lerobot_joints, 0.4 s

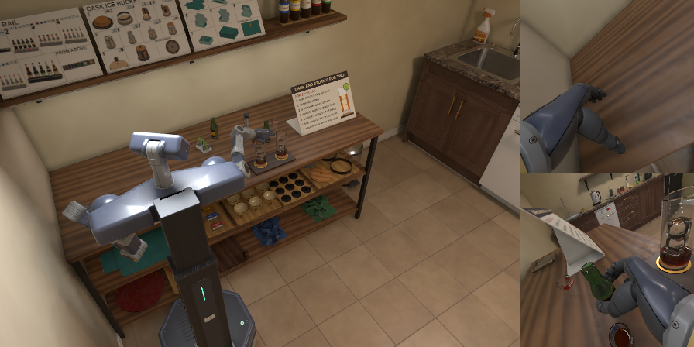R joints 42 61 -29 33 -36 -63 144, 586 -724 70, 60 -59 -55, -70 -72 0, 42, tips 15 18 125, 24 74 125, 6 75 126, -10 40 66, -22 40 59. L joints -5 20 45 128 13 -115 -35, 379 311 63, 0 -4 -100, -100 4 -1, 96, tips 15 12 123, 21 -106 124, 4 -106 125, -13 -107 122, -28 -104 102. Torso joints 553. Base. Camera -966 129 1328, 66 -34 -67, -48 -88 -3
{"right_j1.pos": 42.1, "right_j2.pos": 61.0, "right_j3.pos": -29.1, "right_j4.pos": 32.8, "right_j5.pos": -35.5, "right_j6.pos": -62.9, "right_j7.pos": 143.9, "right_grip.pos": 43, "right_thumb_x.pos": 15.0, "right_thumb_y.pos": 17.6, "right_thumb_z.pos": 124.6, "right_index_x.pos": 23.8, "right_index_y.pos": 73.8, "right_index_z.pos": 125.4, "right_middle_x.pos": 6.4, "right_middle_y.pos": 74.9, "right_middle_z.pos": 125.7, "right_ring_x.pos": -10.0, "right_ring_y.pos": 40.2, "right_ring_z.pos": 66.0, "right_little_x.pos": -21.8, "right_little_y.pos": 39.5, "right_little_z.pos": 59.1, "left_j1.pos": -5.1, "left_j2.pos": 20.5, "left_j3.pos": 45.3, "left_j4.pos": 127.7, "left_j5.pos": 13.4, "left_j6.pos": -115.0, "left_j7.pos": -34.5, "left_grip.pos": 100, "left_thumb_x.pos": 15.1, "left_thumb_y.pos": 12.0, "left_thumb_z.pos": 123.1, "left_index_x.pos": 21.1, "left_index_y.pos": -105.7, "left_index_z.pos": 124.2, "left_middle_x.pos": 4.0, "left_middle_y.pos": -106.2, "left_middle_z.pos": 125.3, "left_ring_x.pos": -12.5, "left_ring_y.pos": -106.9, "left_ring_z.pos": 121.5, "left_little_x.pos": -28.1, "left_little_y.pos": -104.4, "left_little_z.pos": 102.2, "t1.pos": 552.5, "forward.pos": 0.0, "left.pos": 0.0, "turn_left.pos": 0.0}

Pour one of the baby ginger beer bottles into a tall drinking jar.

{"right_j1.pos": 42.0, "right_j2.pos": 61.0, "right_j3.pos": -29.1, "right_j4.pos": 32.7, "right_j5.pos": -35.5, "right_j6.pos": -62.8, "right_j7.pos": 143.9, "right_grip.pos": 24, "right_thumb_x.pos": 18.1, "right_thumb_y.pos": 50.7, "right_thumb_z.pos": 115.1, "right_index_x.pos": 21.6, "right_index_y.pos": 57.6, "right_index_z.pos": 121.0, "right_middle_x.pos": 5.4, "right_middle_y.pos": 57.1, "right_middle_z.pos": 120.0, "right_ring_x.pos": -10.0, "right_ring_y.pos": 40.2, "right_ring_z.pos": 61.0, "right_little_x.pos": -20.7, "right_little_y.pos": 40.5, "right_little_z.pos": 55.8, "left_j1.pos": -5.1, "left_j2.pos": 20.5, "left_j3.pos": 45.3, "left_j4.pos": 127.7, "left_j5.pos": 13.4, "left_j6.pos": -115.0, "left_j7.pos": -34.5, "left_grip.pos": 100, "left_thumb_x.pos": 15.1, "left_thumb_y.pos": 12.0, "left_thumb_z.pos": 123.1, "left_index_x.pos": 21.1, "left_index_y.pos": -105.7, "left_index_z.pos": 124.2, "left_middle_x.pos": 4.0, "left_middle_y.pos": -106.2, "left_middle_z.pos": 125.3, "left_ring_x.pos": -12.5, "left_ring_y.pos": -106.9, "left_ring_z.pos": 121.5, "left_little_x.pos": -28.1, "left_little_y.pos": -104.4, "left_little_z.pos": 102.2, "t1.pos": 552.5, "forward.pos": 0.0, "left.pos": 0.2, "turn_left.pos": 0.0}
